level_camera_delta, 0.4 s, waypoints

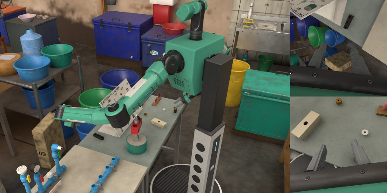R 253 1174 1855, -78 62 -7, -8 1 100, 52. L -401 972 1354, 21 70 68, -22 71 -67, 50. Base. Camera 1277, 0 51 86, 100 0 0

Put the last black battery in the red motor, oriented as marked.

R526517533500509501500 L500500500 B500500500
